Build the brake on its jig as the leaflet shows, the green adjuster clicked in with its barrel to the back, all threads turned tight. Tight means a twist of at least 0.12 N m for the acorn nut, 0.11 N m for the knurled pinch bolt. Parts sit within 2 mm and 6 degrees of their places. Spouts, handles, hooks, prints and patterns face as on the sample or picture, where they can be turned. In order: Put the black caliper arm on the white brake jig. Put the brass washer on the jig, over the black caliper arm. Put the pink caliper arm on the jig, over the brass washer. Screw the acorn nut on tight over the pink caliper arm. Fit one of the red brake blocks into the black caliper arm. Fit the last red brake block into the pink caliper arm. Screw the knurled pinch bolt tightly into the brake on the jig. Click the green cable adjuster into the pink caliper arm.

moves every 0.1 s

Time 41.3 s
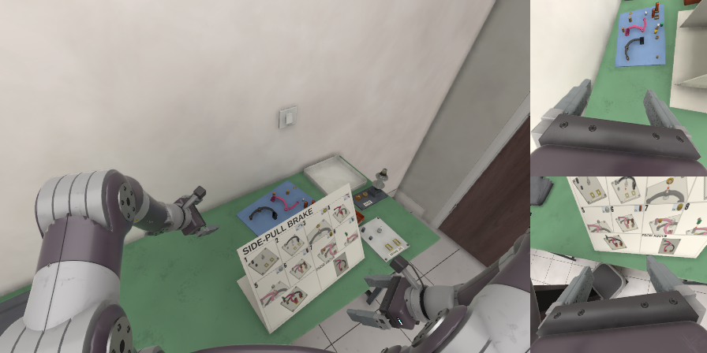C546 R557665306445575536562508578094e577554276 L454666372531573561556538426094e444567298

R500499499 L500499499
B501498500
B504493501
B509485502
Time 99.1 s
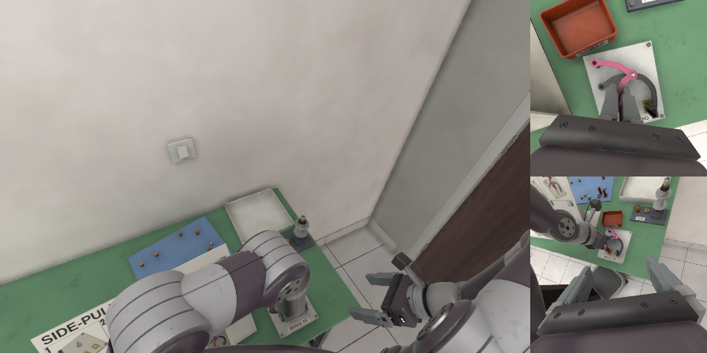C546 R557662306445575536562508578094e576551276 L514716323498593537600501503010e501595292

hold
L499501499
L499500498498500500510
L499500498499500500509
hold
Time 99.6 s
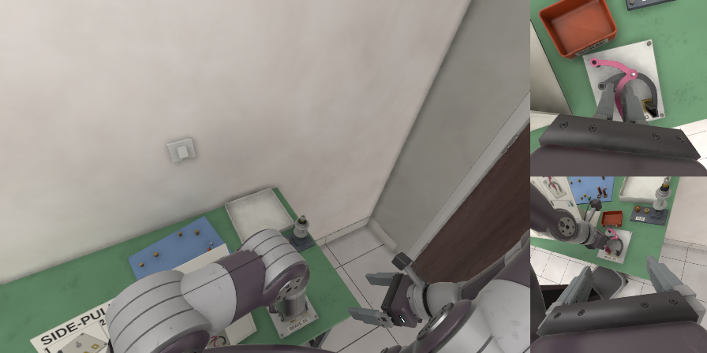C546 R557662306445575536562508578094e576551276 L514716323498593536600501503019e501595292

hold
L499499500
hold
hold
hold
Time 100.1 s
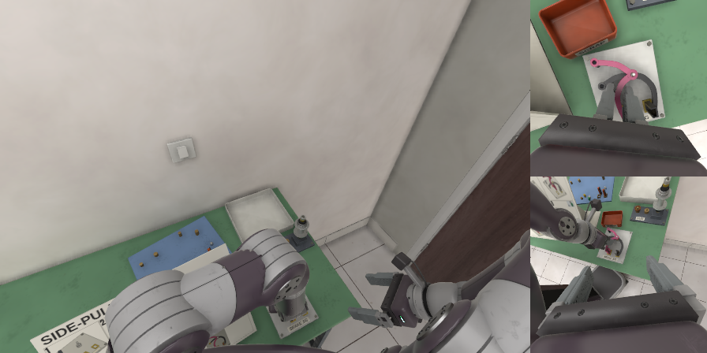C546 R557662306445575536562508578094e576551276 L514716323498593536600500503019e501595292

L499494499
L499487500e495490496
L499479501501501499500e491483494
L498474504e490478496
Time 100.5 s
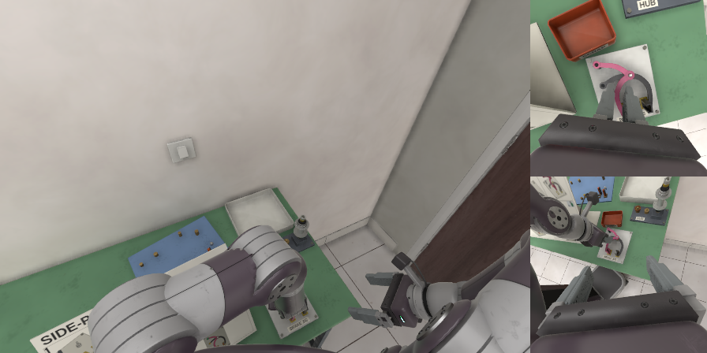C546 R556663306445575536562508578094e576552276 L514709323500593536600499502019e498591290

Re502499502 L496478512500502499500e490481505
L495485522498504498500
L492489534497506496500
L489489542497507495503
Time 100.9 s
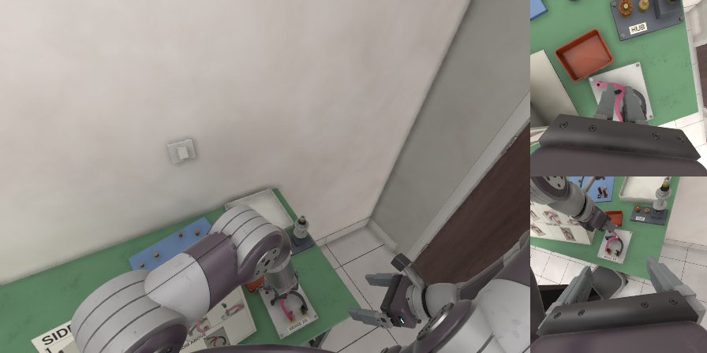C546 R556663306445575536562508578094e577552277 L511703335506594533600495495019e492585296

L486489546496508495500
L485489546495508495500
L482491542495507496500
L479493537495507498500
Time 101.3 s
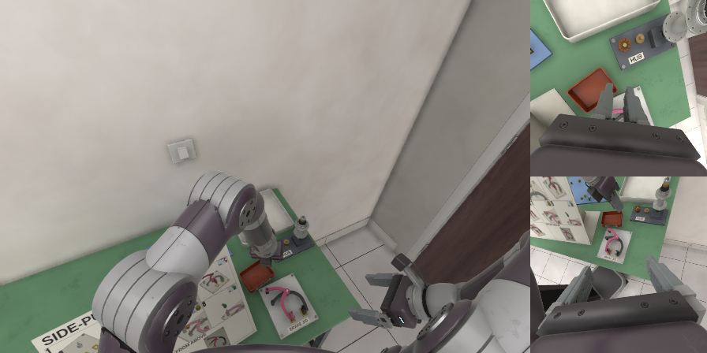C546 R557663306445575536562508578094e577552276 L504700354515596524598488484022e483582312

L474494533495506499500
L465496531495506500500
L457498529495506502500
L451500524495505504500
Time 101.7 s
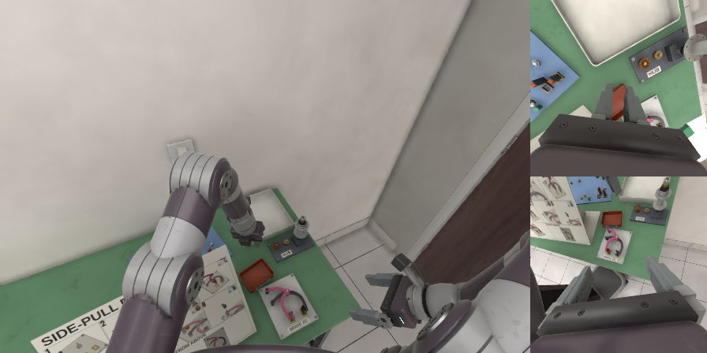C546 R557663306445575536562508578094e577552276 L491699365516598515597487477022e472582325

L449503519495505505500
L449505516495505505500
L449507515496504506500
L448508514496504507500
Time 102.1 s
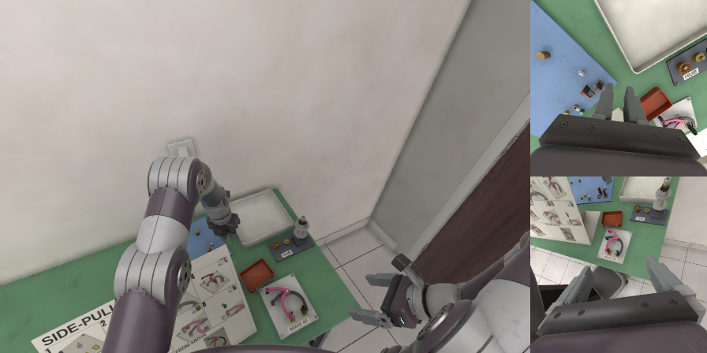C546 R557663306445575536562508578094e577552276 L466702373508600505596493471022e459587330

L451510512496504507500
L457512510496503506500
L469515508498502505500
L483518505499501503500
